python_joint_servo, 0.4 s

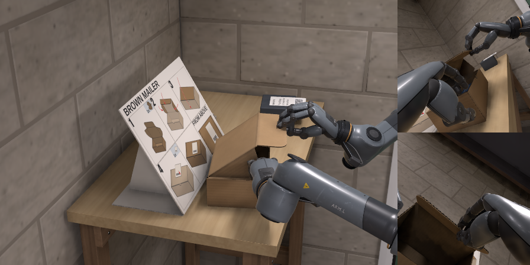R joints 3 43 -44 114 -89 -54 110, 534 -120 166, 96 -3 -27, 27 7 96, 0, tips 17 38 123, 24 54 125, 6 53 124, -13 50 121. L joints 29 40 -27 95 113 -53 -60, 571 33 80, 6 -64 -77, -19 75 -63, 41, tips 17 -18 123, 26 -75 124, 6 -75 125, -15 -76 121. Torso joints 668. Base. Camera 598 1235 773, 10 -90 -42, -99 -10 -2
right.servo_j([0.054, 0.759, -0.765, 1.994, -1.553, -0.946, 1.913])
right.gripper.move(0.000)
right.move_thumb(0.017, 0.038, 0.123)
right.move_index(0.024, 0.054, 0.125)
right.move_middle(0.006, 0.053, 0.124)
right.move_ring(-0.013, 0.050, 0.121)
left.servo_j([0.511, 0.701, -0.476, 1.651, 1.973, -0.926, -1.046])
left.gripper.move(0.041)
left.move_thumb(0.017, -0.018, 0.123)
left.move_index(0.026, -0.075, 0.124)
left.move_middle(0.006, -0.075, 0.125)
left.move_ring(-0.015, -0.076, 0.121)
torso.move(0.668)
base.move(0.000, 0.000, 0.000)

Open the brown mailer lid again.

right.servo_j([0.054, 0.758, -0.764, 1.992, -1.550, -0.945, 1.912])
right.move_thumb(0.019, 0.056, 0.116)
right.move_index(0.023, 0.043, 0.120)
right.move_middle(0.006, 0.049, 0.122)
right.move_ring(-0.013, 0.047, 0.119)
left.servo_j([0.481, 0.711, -0.500, 1.693, 1.942, -0.837, -1.037])
left.gripper.move(0.042)
left.move_thumb(0.017, -0.017, 0.123)
left.move_middle(0.006, -0.076, 0.125)
